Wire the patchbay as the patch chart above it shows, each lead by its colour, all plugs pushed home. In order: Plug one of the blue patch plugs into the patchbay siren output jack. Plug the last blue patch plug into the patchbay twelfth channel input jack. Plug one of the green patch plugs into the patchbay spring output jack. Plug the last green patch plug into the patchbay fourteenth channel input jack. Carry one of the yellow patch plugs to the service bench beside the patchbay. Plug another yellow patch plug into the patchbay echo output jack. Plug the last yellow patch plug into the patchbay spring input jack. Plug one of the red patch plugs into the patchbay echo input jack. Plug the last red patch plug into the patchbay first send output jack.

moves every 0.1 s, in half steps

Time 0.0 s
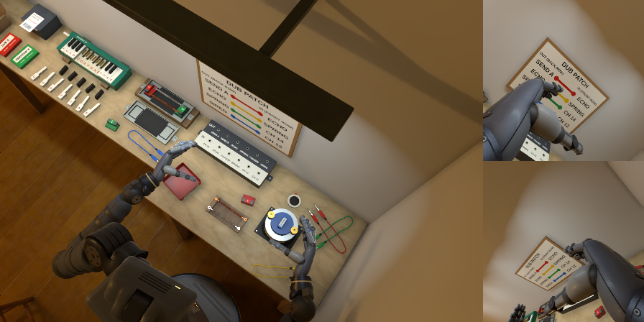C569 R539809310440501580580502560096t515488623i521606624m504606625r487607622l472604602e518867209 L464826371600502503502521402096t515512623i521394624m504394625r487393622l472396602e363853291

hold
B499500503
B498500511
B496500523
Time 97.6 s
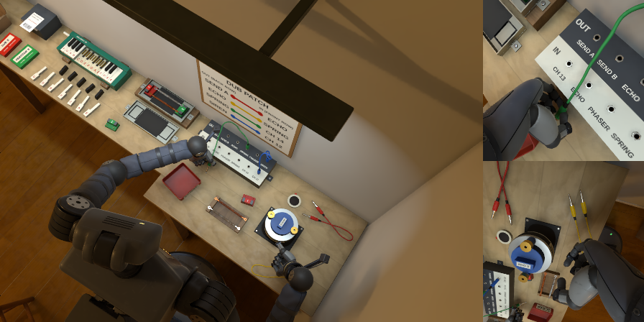C569 R537867309456542580525591466012t517527606i517566608m507543574r490540566l479540559e512853215 L474906400548583470558445440000t518464605i519443607m507456569r490460561l479461555e392849368

Lm500500497r500500497l500500498
Lt502486493m500500497l500499498
L500494500m500500497r500499497l500499498
L500488500
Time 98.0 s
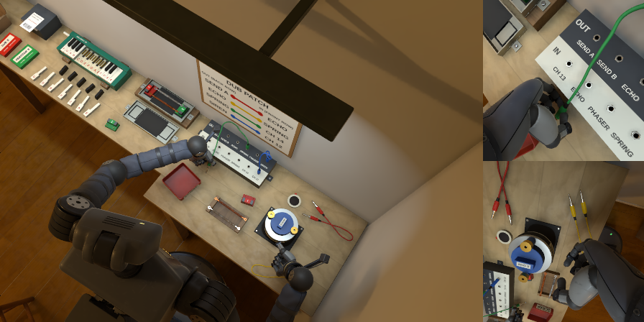C569 R537867309456542580525591466012t517527606i517566608m507543574r490540566l479540559e512853215 L474905400548583470558445440000t518464605i519443607m507456565r490460558l479460553e392849368

L502480500502500498500m500500497l500499498
L504472499m500499498r499499499
L511464494509500496500e494494507
L520462490516502493500e493496505
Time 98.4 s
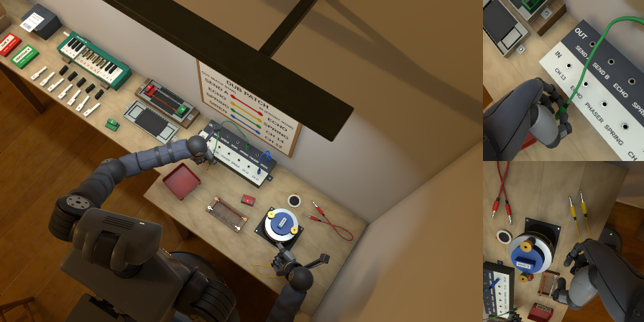C569 R537867309456542580525591466012t517527606i517566608m507543574r490540566l479540559e512853215 L476899400550583474557447437000t518464605i519443607m507455563r490459557l478459551e391848369

L529464488523504488500r500499499l500499500
L536464485529504486500
L538466481531502486500
L540468482534502484500
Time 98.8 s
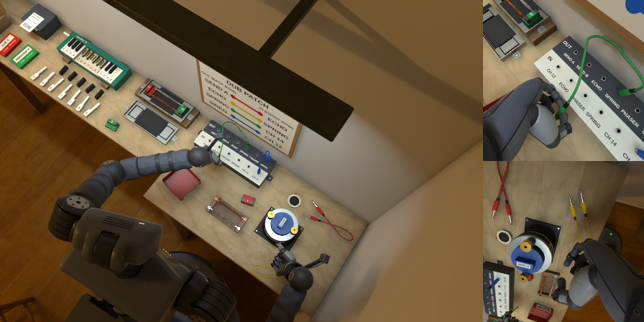C569 R537867309456542580525591466012t517527606i517566608m507543574r490540566l479540559e512854215 L484891397557582491550456426000t518464605i519443607m507455563r490458556l478458551e391850368

L540468482534504484500
L540468484532504484500
L540468484532504484500e511504494
L540468482534504484500
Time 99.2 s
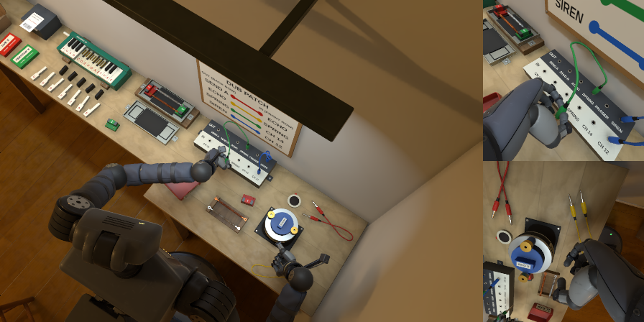C569 R537867309456542580525591466012t517527606i517566608m507543574r490540566l479540559e512854215 L493884394566575508544470415000t518464605i519443607m507455563r490458556l478458551e392851366

L540468484534504484500
L540470484532504484500
L540470484532504484500
L540470484534502484500e522504490
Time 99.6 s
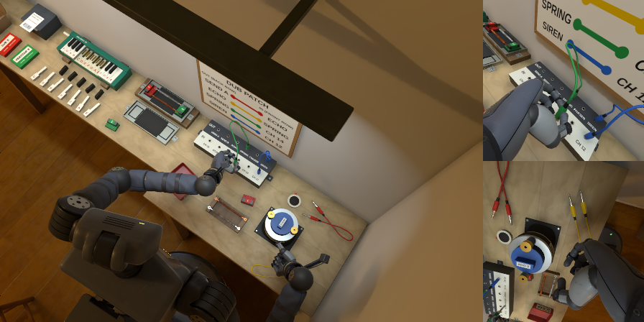C569 R537867309456542580525591466012t517527606i517566608m507543574r490540566l479540559e512854215 L502877391574563523539487409000t518464605i519443607m507455563r490458556l478458551e396853363

L538476485531502486500
L537484491527502487500
L533504500520502490500
L529526510516502493500
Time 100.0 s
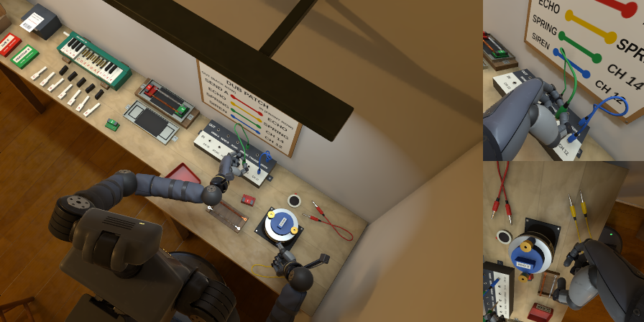C569 R537867309456542580525591466012t517527606i517566608m507543574r490540566l479540559e512854215 L510875391580551532537501407000t518464605i519443607m507455563r490458556l478458551e401854361

L523542519509502496500
L520548524e517498495
L516540524e516496499
L511526518e515496499
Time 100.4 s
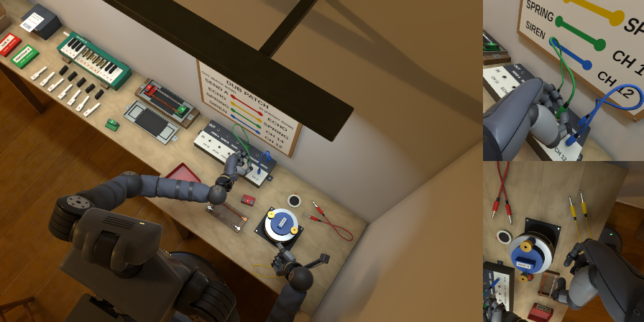C569 R537868309456542580525591466012t517527606i517566608m507543574r490540566l479540559e512853215 L514884395580549533536503407000t518464605i519443607m507455563r490458556l478458551e405854359

L506514511
hold
hold
hold
hold
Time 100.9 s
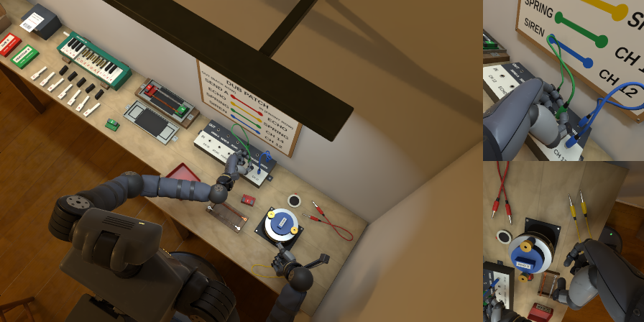C569 R537868309456542580525591466012t517527606i517566608m507543574r490540566l479540559e512853215 L515885396580549533536503407000t518464605i519443607m507455563r490458556l478458551e407853359

L500504498
L500506498
L500508498
L500508500
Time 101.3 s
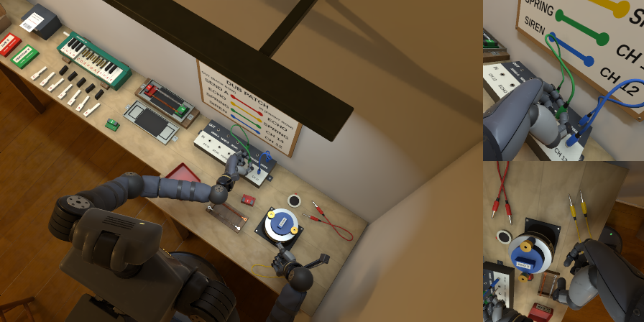C569 R537868309456542580525591466012t517527606i517566608m507543574r490540566l479540559e512853215 L515886396580549533536503407000t518464605i519443607m507455563r490458556l478458551e407854359

L498510500t503487494i503516490r500499499
L498510500
L495508503
L493504503
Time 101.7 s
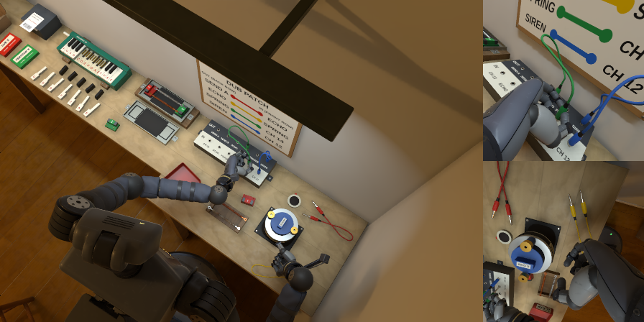C569 R537867309456542580525591466012t517527606i517566608m507543574r490540566l479540559e512853215 L514888396581549533536503407001t519465606i519444607m507455563r490457556l478458551e407854358

L499502496
L509502487
L507502497
L500504510t501485492i503515490
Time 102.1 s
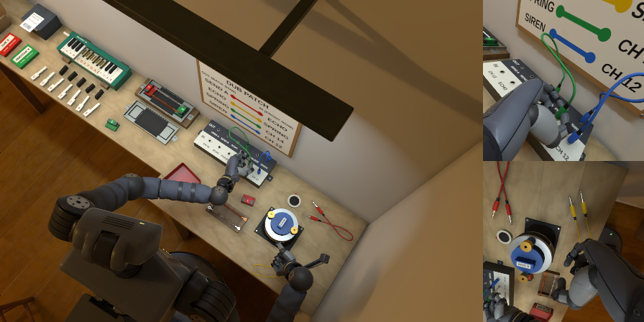C569 R537867309456542580525591466012t517527606i517566608m507543574r490540566l479540559e512853215 L515888396580549533536503407001t519465606i519444607m507455563r490457556l478458551e407854357

L495504503
L494504489
L501504496
L506504509e509494506
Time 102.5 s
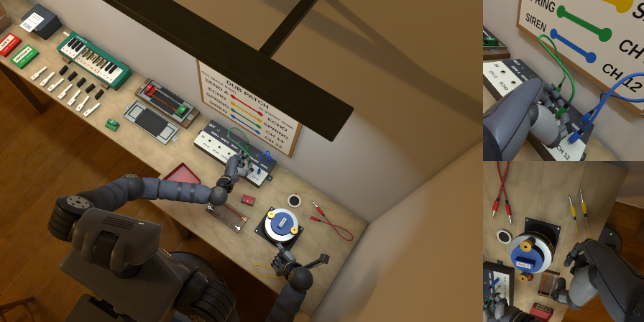C569 R537867309456542580525591466012t517527606i517566608m507543574r490540566l479540559e512853215 L515888396581549533536503407001t519465606i520444607m507455563r490457556l478458551e407855357

L499506506e500496508
L489506496
L497506495
L510506500
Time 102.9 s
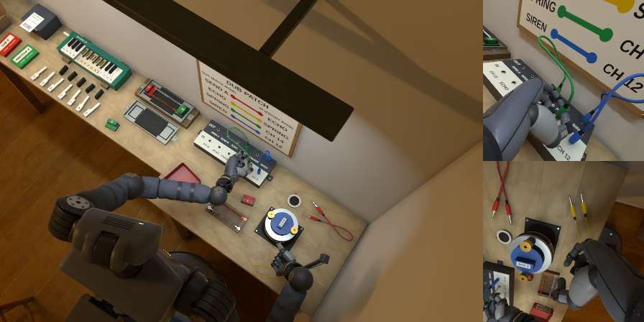C569 R537867309456542580525591466012t517527606i517566608m507543574r490540566l479540559e512853215 L515888396581549533536503407001t519465606i520444607m507455563r490457556l478458551e407854358

L503506505
L489508506
L491510502
L500512500
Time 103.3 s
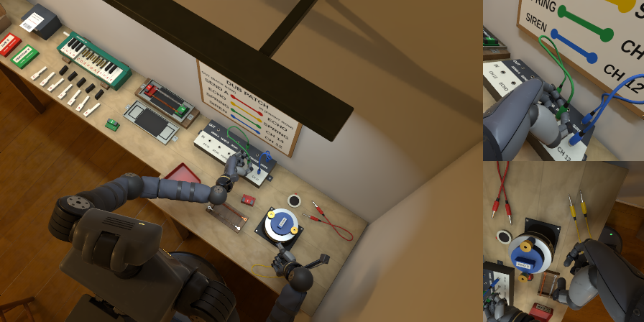C569 R537867309456542580525591466012t517527606i517566608m507543574r490540566l479540559e512853215 L514889396581549533536503407001t519465606i520444607m507455563r490457556l478458551e406854358

L504512499
L502512498
hold
hold
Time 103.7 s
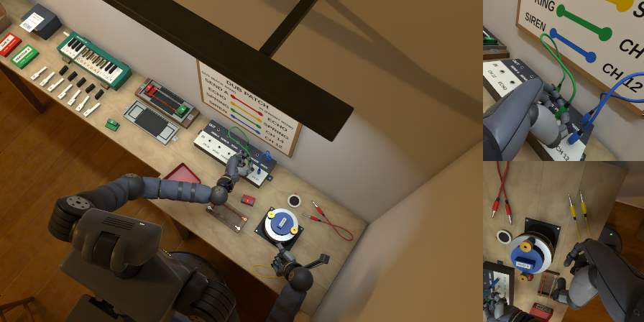C569 R537867309456542580525591466012t517527606i517566608m507543574r490540566l479540559e512853215 L515889396581549533536503407001t519465606i520444607m507455563r490457556l478458551e407854358

L501504504
L505500507
L496500501
L487500493
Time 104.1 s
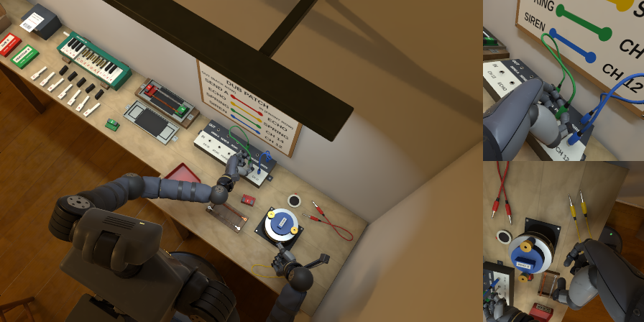C569 R537868309456542580525591466012t517527606i517566608m507543574r490540566l479540559e512854215 L515888396580550533536503407001t519465606i520444607m507455563r490457556l478458551e407854358

L497500493
L512502500
L505502505
L489502506e488498510
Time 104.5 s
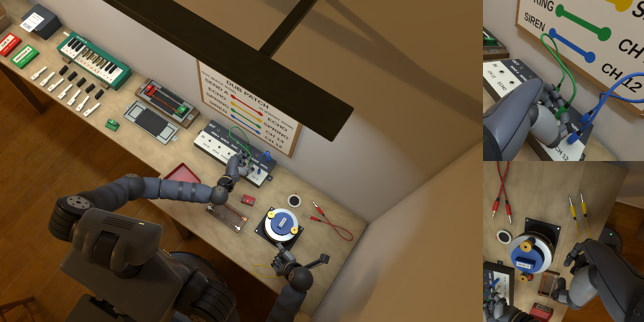C569 R537867309456542580525591466012t517527606i517566608m507543574r490540566l479540559e512854215 L515888396580549533536503407001t519465606i520444607m507455563r490457556l478458551e408854357

L492502498e495498505
L506502493e509500496
L506504499e509498498
L498504512
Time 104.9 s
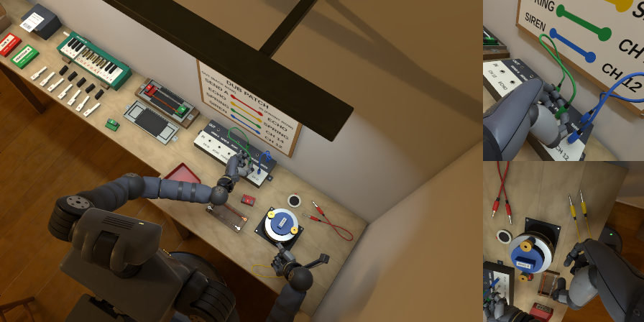C569 R537867309456542580525591466012t517527606i517566608m507543574r490540566l479540559e512853215 L515888396581549533536503407001t519465606i520444607m507455563r490457556l478458551e408854358

L493504503
L496504489
L503504496
L508506510
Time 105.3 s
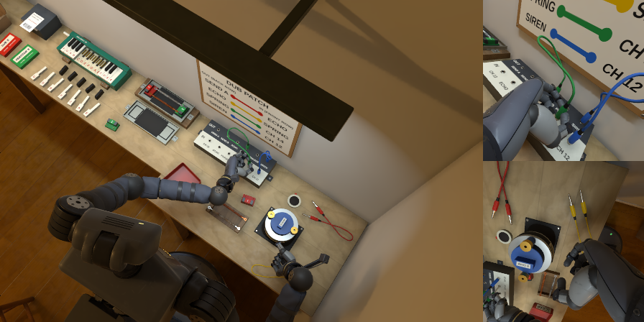C569 R537867309456542580525591466012t517527606i517566608m507543574r490540566l479540559e512853215 L515888396581549533536503407001t519465606i520444607m507455563r490457556l478458551e407854358

L505510507
L496512497
hold
hold
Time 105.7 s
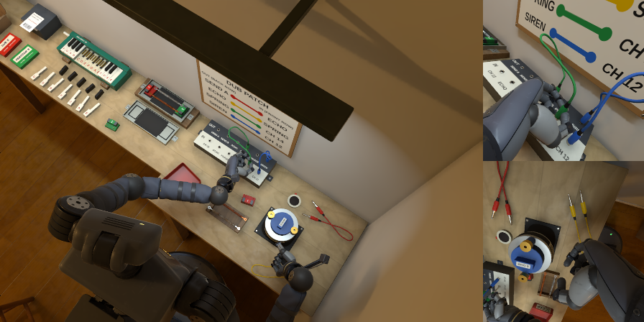C569 R537867309456542580525591466012t517527606i517566608m507543574r490540566l479540559e512853215 L515889396581549533536503407001t519465606i520444607m507455563r490457556l478458551e407854358

hold
hold
L498504500
L498496500
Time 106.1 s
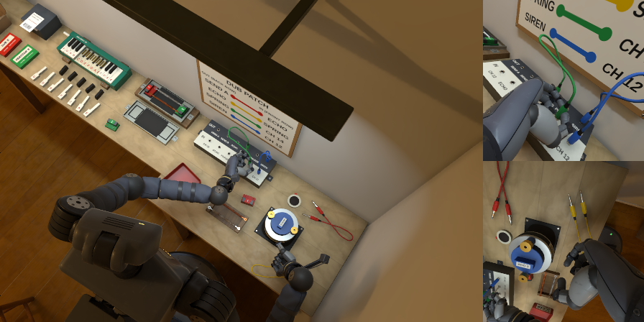C569 R537868309456542580525591466012t517527606i517566608m507543574r490540566l479540559e512853215 L515888396580550533536503407001t519465606i520444607m507455563r490457556l478458551e407854358

L498490500
L500484500
L500486500
hold
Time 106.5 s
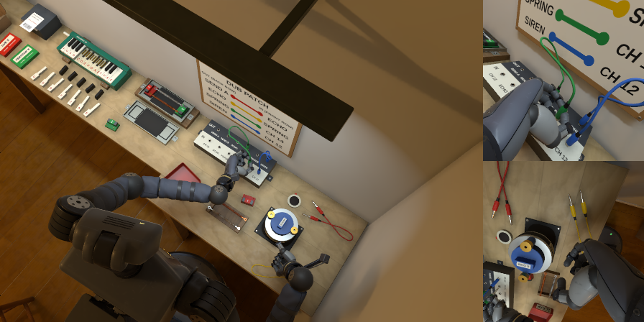C569 R537867309456542580525591466012t517527606i517566608m507543574r490540566l479540559e512853215 L515886396580550533536503407001t519465606i519444607m507455563r490457556l478458551e407854358

hold
hold
L498504502499500496500
L497506504498500491500
L497510504
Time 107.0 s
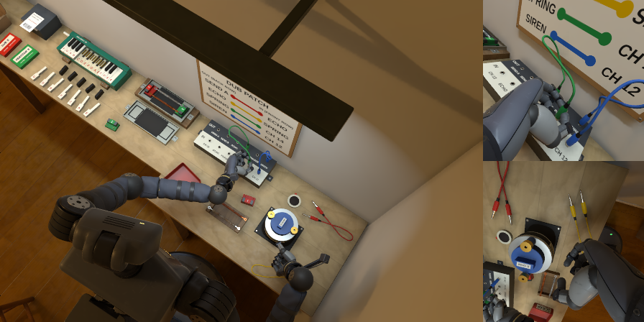C569 R537867309456542580525591466012t517527606i517566608m507543574r490540566l479540559e512853215 L515887396581548533536502407001t519465606i519444607m507455563r490457556l478458551e406854358

L500510502
L499508504
L499504506e500496508
L496502497
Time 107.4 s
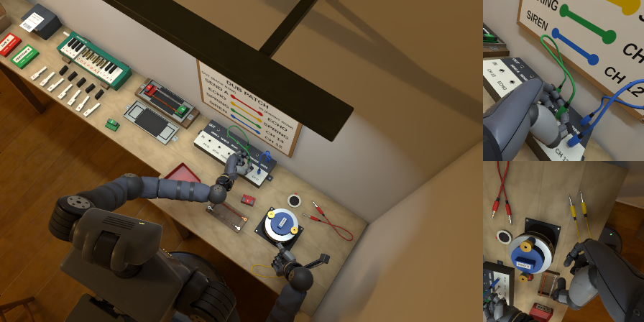C569 R537867309456542580525591466012t517527606i517566608m507543574r490540566l479540559e512853215 L515888397582547532536501407001t519465606i519444607m507455563r490457556l478458551e406854358

L497502487
L503502495
L509502508
L501500506
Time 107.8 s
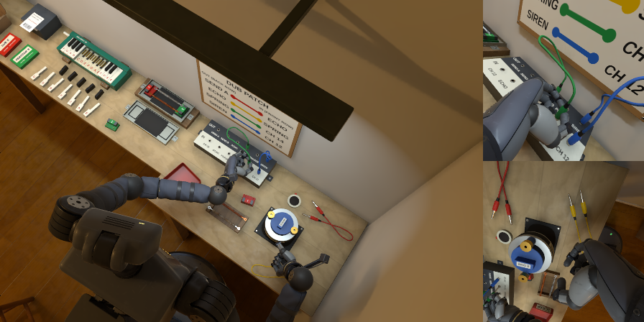C569 R537867309456542580525591466012t517527606i517566608m507543574r490540566l479540559e512854215 L515889397582547532536501407001t518465606i519444607m507455563r490457556l478458551e407854358

L489500496
L497502495
L512502500
L505500505
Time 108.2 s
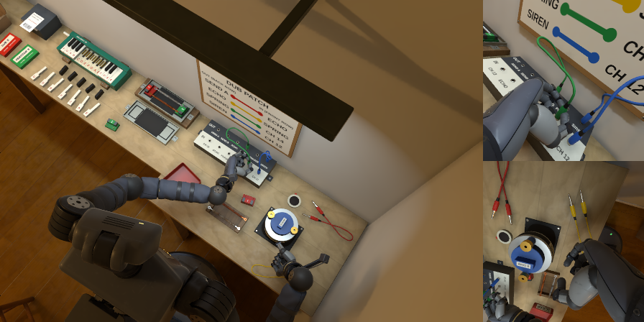C569 R537867309456542580525591466012t517527606i517566608m507543574r490540566l479540559e512854215 L515889396582547532536501407001t518465606i519444607m507455563r490457556l478458551e407855357

L489500504
L493502496
L506502491
L506502501
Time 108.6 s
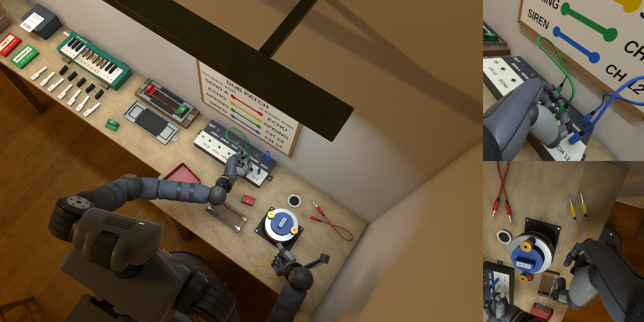C569 R537867309456542580525591466012t517527606i517566608m507543574r490540566l479540559e512854215 L515889396582547532536501407001t518465606i519444607m507455563r490457556l478458551e406855357

L498502512e498492510
L496502509
L498504498
hold
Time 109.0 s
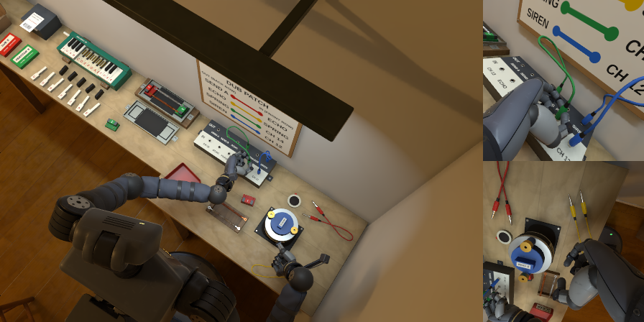C569 R537867309456542580525591466012t517527606i517566608m507543574r490540566l479540559e512853215 L514890397582547532536501407001t519465606i519444607m507455563r490457556l478458551e406854358

L501502496
hold
hold
L500504500
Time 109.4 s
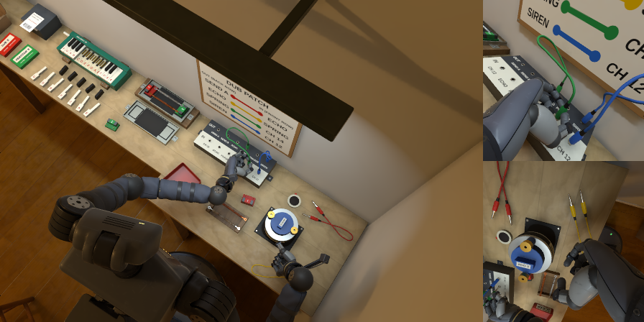C569 R537868309456542580525591466012t517527606i517566608m507543574r490540566l479540559e512853215 L515890396582547532536501407001t519465606i519444607m507455563r490457556l478458551e406854357

L500508500500500502500t503480487i504519486
L500512500496500507500t503478486i504520485
L500514500493500513500t503477486i505521485
L500514500492500517500
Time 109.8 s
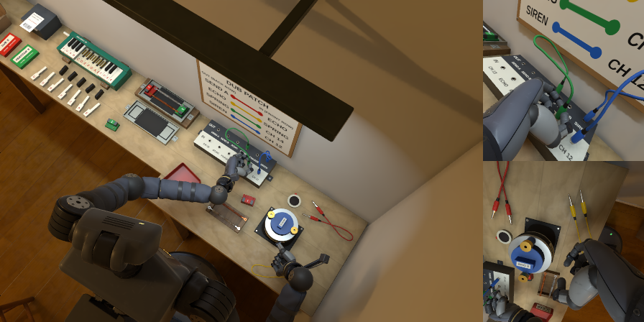C569 R537867309456542580525591466012t517527606i517566608m507543574r490540566l479540559e512853215 L515892396580551531536501407000t519464606i519444607m507455563r490457556l478458551e407854357

L498512500494500517500
L498518500495500513500
L498522500494500509500
L496526499
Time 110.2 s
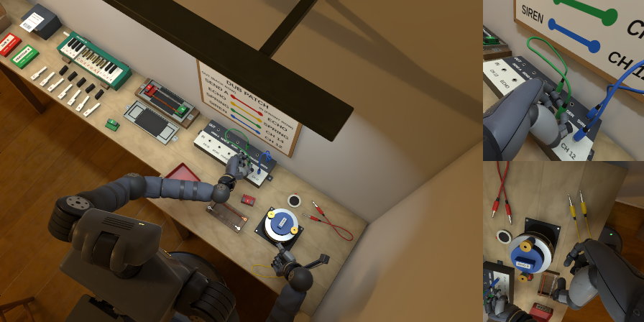C569 R537867309456542580525591466012t517527606i517566608m507543574r490540566l479540559e512853215 L515893396575559530536501407000t519464605i519444607m507455563r490457556l478458551e409853358

L496530499
L496528499
L496524499
L496522499
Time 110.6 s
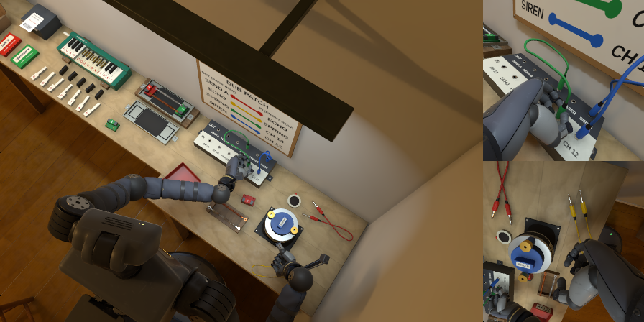C569 R537867309456542580525591466012t517527606i517566608m507543574r490540566l479540559e512853215 L515896396575559530536501407000t519464605i519444607m507455563r490457556l478458551e410854357

hold
Lt502478486i505522485
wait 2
L496528499
L496532499
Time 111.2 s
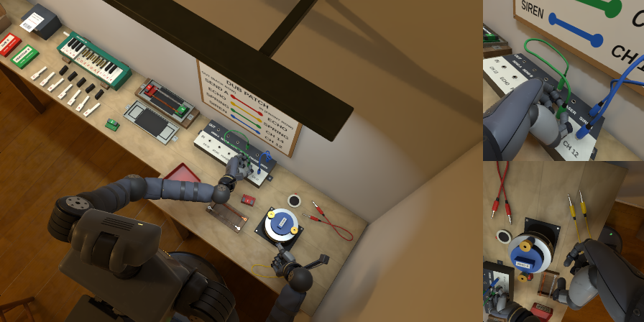C569 R537867309456542580525591466012t517527606i517566608m507543574r490540566l479540559e512853215 L515896396575559530536501407000t519464605i519444607m507455563r490457556l478458551e410854357

L496534499
L496532499t501483490i503517489
R503502505500500502500 L496522499t500494497i501507497
L496512499t500501500i500500501e497500504
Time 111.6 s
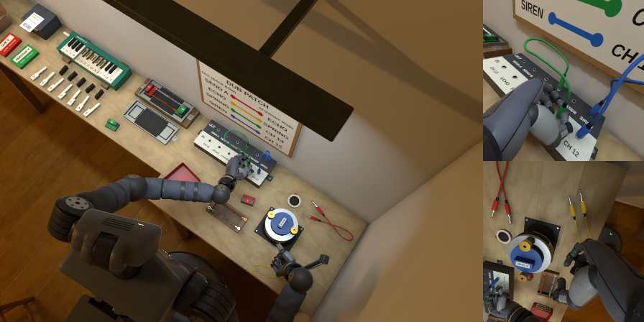C569 R537867309456541580524591466012t517527606i517566608m507543574r490540566l479540559e512853215 L514896396575560529536501407001t520465605i519443607m507455563r490457556l478458551e410854357

L498506500t500502500i500498500e497498505
L498502502t499503500i499497500
L494498499t499504500i499497500
L490496498t498508501i498492500m500501505r500502504l500502504
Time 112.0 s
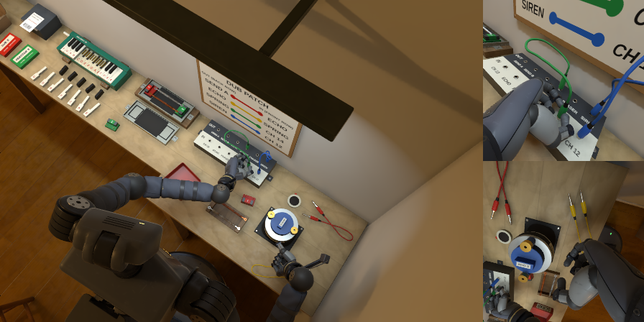C569 R537867309456541580524591466012t517527606i517566608m507543574r490540566l479540559e512854215 L514896396574560529536500407007t519469605i518439607m507455563r490457556l478458551e409854358

L483492494t498505501m500502507r500501503
L473486491t499502501m500501507r500502506l501502506
R500500500 L462476486i500499500m500500506r500501504l500500503
L458470483l500500503
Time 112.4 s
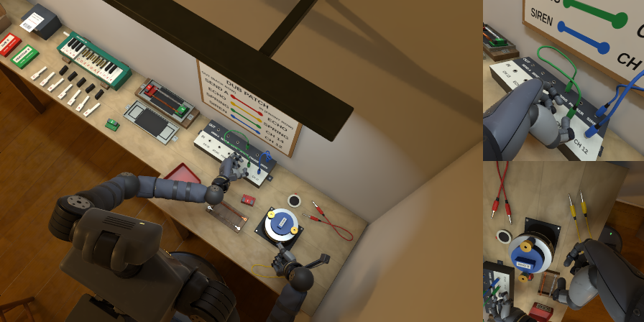C569 R537867309456541580524591466012t517527606i517566608m507543574r490540566l479540559e512853215 L507892393574560529536500407013t518473606i517433607m507457572r490460562l478460557e403855359

L462472486r500500502l500500502
L469478490m500500501r500500502e471498511
L483488494r500500502l501500501
Lr500500502l501500501
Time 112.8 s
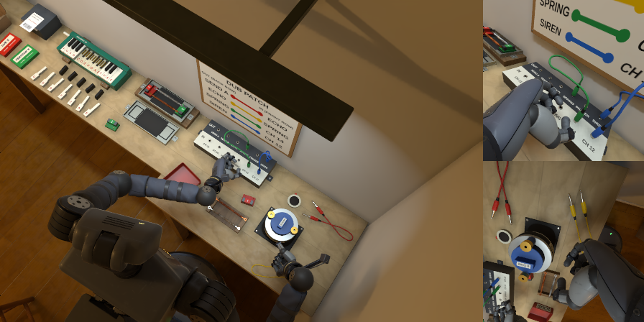C569 R537867309456541580524591466012t517527606i517566608m507543574r490540566l479540559e513853215 L502888392575560529536500407013t518473606i517433607m507457574r490460564l478461559e396855360

Lr500500502
hold
L498498498
R503500496503496496500 L488486489
R507500493504492493500 L475474483
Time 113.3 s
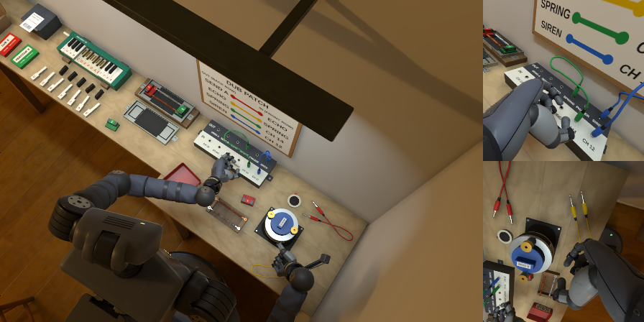C569 R538867309455541579526591468012t517527606i517566608m507543574r490540566l479540559e512853215 L500886390575560529536500407013t518473606i517433607m507457574r490460566l479461560e395855360

R512498492506486489500 L464464478500500502500
R516498491509482486500 L457460481497498505500
R519498488512480482500 L462462496492498509500e474488519
R520500484513478478500 L467470512487500512500
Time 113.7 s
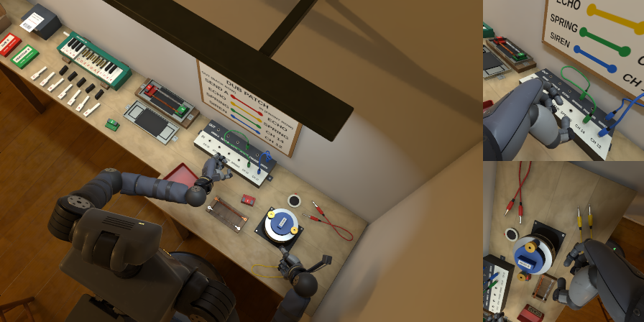C569 R541867306449541576540589479012t517527606i517566608m507543574r490540566l479540559e512852212 L492878388572564527537498407013t518473606i517433607m507457574r490460566l479461560e389854362

R518504483515478477500 L472474525485500513500
R514506482515480475500 L476478528485502513500
R509508484516482471500 L480480531485504511500
R506510483517484469500 L478482528486504509500
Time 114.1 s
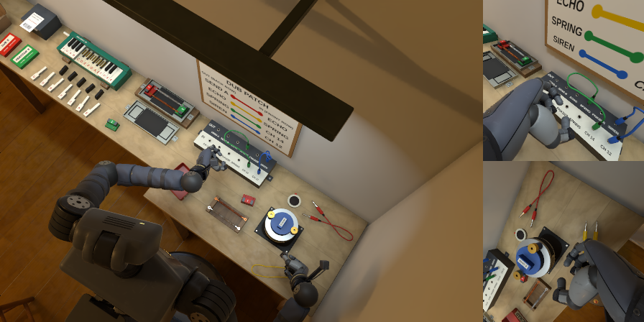C569 R544869302447543573560580496012t517527606i517566608m507543574r490540566l479540559e507850208 L487874393566573518536491407013t518473606i517433607m507457574r490460566l479461560e386850367

R504514482517486467500 L478484528486504507500
R504516482515488466500 L478484530489506506500e479474524
R501516484513488466500 L475486532489506506500e474472525
R499516484509488465500 L473486531489508504500
